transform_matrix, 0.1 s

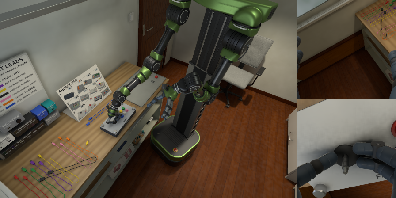R 654 -203 48, 1 3 -100, -99 -14 -2, 22, tips 0 -21 129, 12 17 131, -12 21 130. L 597 165 492, 85 5 -53, -16 -93 -34, 126, tips 0 75 145, 12 -75 147, -12 -74 146. Base. Camera 1052 555 1184, -49 -49 -72, -75 65 7
right matrix: 0.137 -0.990 0.014 0.654 -0.990 -0.137 0.030 -0.203 -0.028 -0.018 -0.999 0.048; gripper: 0.022; thumb: 0.000 -0.021 0.129; index: 0.012 0.017 0.131; middle: -0.012 0.021 0.130
left matrix: 0.504 -0.157 0.849 0.597 -0.371 -0.927 0.049 0.165 0.780 -0.339 -0.526 0.492; gripper: 0.126; thumb: 0.000 0.075 0.145; index: 0.012 -0.075 0.147; middle: -0.012 -0.074 0.146
base: 0.000 0.000 0.000

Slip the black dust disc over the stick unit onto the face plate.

right matrix: 0.137 -0.990 0.013 0.654 -0.990 -0.137 0.030 -0.203 -0.028 -0.017 -0.999 0.053; gripper: 0.027; thumb: 0.000 -0.024 0.129; index: 0.012 0.020 0.130; middle: -0.012 0.024 0.130
left matrix: 0.503 -0.157 0.850 0.597 -0.371 -0.927 0.048 0.165 0.781 -0.340 -0.525 0.492; index: 0.012 -0.074 0.147
